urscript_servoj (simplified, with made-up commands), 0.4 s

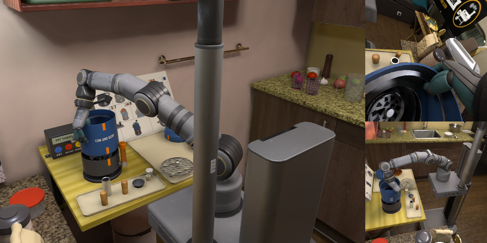R joints -29 53 -19 45 42 94 -109, 511 246 187, 8 -13 -99, -55 82 -15, 0, tips 13 35 103, 20 43 105, 5 43 105. Torso joints 595. Base. Camera -489 519 718, 74 -52 -43, -57 -82 0
servoj([-0.5016, 0.9209, -0.3399, 0.7873, 0.7352, 1.6328, -1.9106])
rq_move(255)
set_thumb([0.013, 0.035, 0.103])
set_index([0.020, 0.043, 0.105])
set_middle([0.005, 0.043, 0.105])
set_torso([0.595])
set_base([0.000, 0.000, 0.0000])

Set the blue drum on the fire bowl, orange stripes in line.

servoj([-0.4982, 0.9144, -0.3279, 0.8171, 0.7296, 1.6145, -1.9845])
set_thumb([0.018, 0.067, 0.082])
set_index([0.014, 0.023, 0.093])
set_middle([0.003, 0.025, 0.092])
set_base([0.000, 0.000, 0.0003])
